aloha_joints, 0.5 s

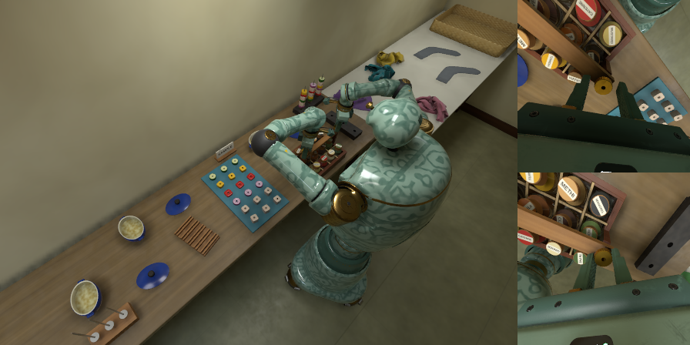R joints 86 57 -73 130 134 -124 -104, 375 -229 1019, 0 0 -100, 62 -78 0, 26. L joints 116 14 -104 111 130 -89 150, 373 9 1019, -1 1 -100, -51 86 1, 44. Torso joints 328. Base. Camera -40 714 1958, 41 -41 -82, -68 -73 2
[2.019, 0.241, -1.824, 1.943, 2.273, -1.561, 2.621, 0.40, 1.501, 0.997, -1.267, 2.262, 2.332, -2.167, -1.809, 0.24, 0.328, 0.000, 0.000, 0.000]

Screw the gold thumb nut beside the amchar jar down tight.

[1.990, 0.255, -1.798, 1.945, 2.260, -1.587, 2.530, 0.04, 1.518, 0.997, -1.289, 2.266, 2.324, -2.151, -1.716, 0.15, 0.328, 0.000, 0.000, 0.000]
